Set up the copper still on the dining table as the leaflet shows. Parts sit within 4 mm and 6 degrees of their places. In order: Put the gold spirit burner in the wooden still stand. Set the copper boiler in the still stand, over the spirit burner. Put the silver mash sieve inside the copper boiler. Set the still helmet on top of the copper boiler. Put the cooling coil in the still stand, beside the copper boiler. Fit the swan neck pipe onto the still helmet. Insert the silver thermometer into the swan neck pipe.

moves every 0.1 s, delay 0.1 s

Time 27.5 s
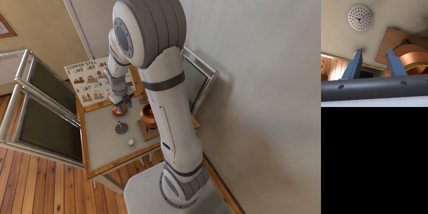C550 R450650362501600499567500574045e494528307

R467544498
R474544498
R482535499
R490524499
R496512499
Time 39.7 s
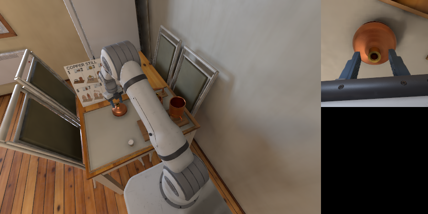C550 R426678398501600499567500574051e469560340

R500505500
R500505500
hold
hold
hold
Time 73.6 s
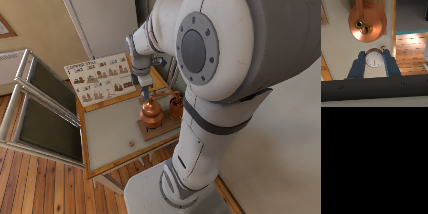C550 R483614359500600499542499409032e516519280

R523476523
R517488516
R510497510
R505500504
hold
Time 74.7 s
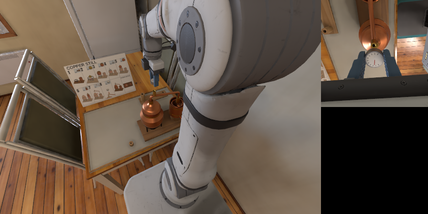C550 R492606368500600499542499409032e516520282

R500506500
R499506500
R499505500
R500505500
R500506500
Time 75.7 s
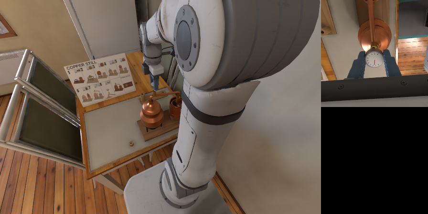C550 R492611368500600499542499409032e516520284

R500505500
R500506500
R500506500
R500505500
R500505500
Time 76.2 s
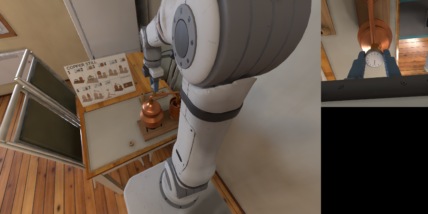C550 R492615368500600499542499409032e515520285

R500506500
R500506500
R500506500
R500505500
R500504500
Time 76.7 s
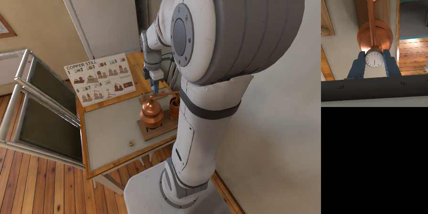C550 R492618368500600499542499409032e515520286

hold
hold
R500500500500500500526
hold
hold
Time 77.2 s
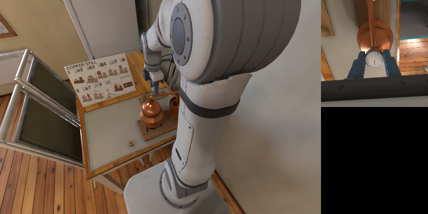C550 R492619368500600499542499409032e515520287

hold
hold
hold
hold
hold
R500491500
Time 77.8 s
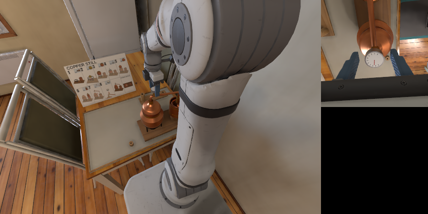C550 R492619368500600499542499409058e515520287

R500484500
R500483499
R500489499
R500493500
R500496500
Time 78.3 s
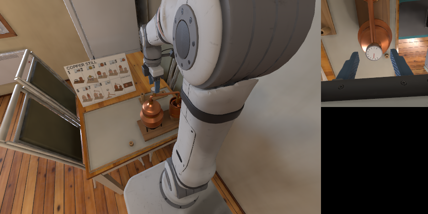C550 R492613368500600500542499409058e516520284

R500497500
R500497500
R500496500
R501493498
R502484493
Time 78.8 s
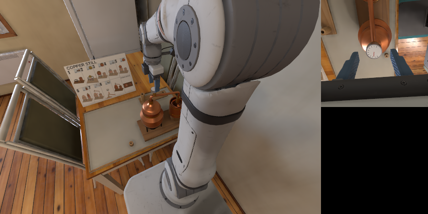C550 R492611367500600499542499409058e516520284

R504474488
R505465483
R506462480
R505469482
R504480486
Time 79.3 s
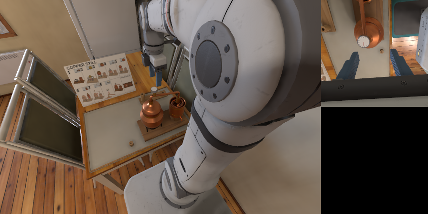C550 R494597361500600500542500409058e519519273

R502491493
R501497497
hold
hold
hold
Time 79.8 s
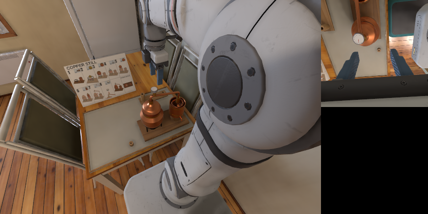C550 R495592357500600499542499409058e520520268

hold
hold
hold
hold
hold
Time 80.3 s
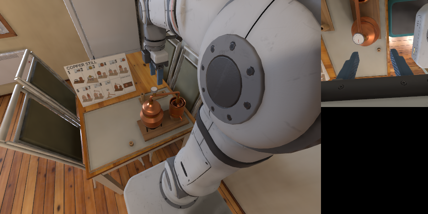C550 R495592357500600499542499409058e520520269

done
